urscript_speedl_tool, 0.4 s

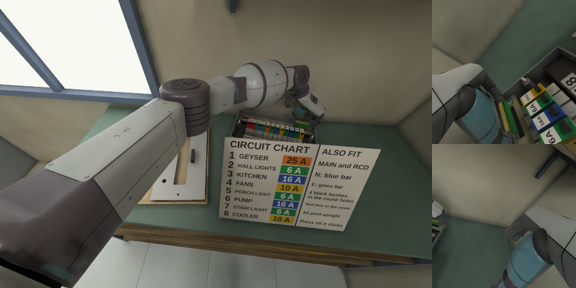R 564 215 245, 0 100 0, 54 0 84, 119, tips 21 -14 152, 30 130 154, 6 130 155. L 408 549 560, 8 98 18, -95 2 30, 43, tips 21 -14 153, 22 -99 155, 9 -56 78. Base. Head 3 52. Camera 624, 0 79 62, 100 0 0

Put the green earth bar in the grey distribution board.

speedl(in_tool([0.000, 0.000, 0.000, 0.00, 0.00, 0.00]), a=5) # right
rq_move(0) # right
set_thumb([0.000, 0.000, 0.000]) # right
set_index([0.000, 0.000, 0.000]) # right
set_middle([0.000, 0.000, 0.000]) # right
speedl(in_tool([0.002, -0.003, 0.014, -0.01, 0.01, -0.02]), a=5) # left
rq_move(196) # left
set_thumb([0.000, 0.000, 0.000]) # left
set_index([0.000, 0.000, 0.000]) # left
set_middle([0.000, 0.000, 0.000]) # left
set_base([0.000, 0.000, 0.000])
set_head([0.00, 0.00])
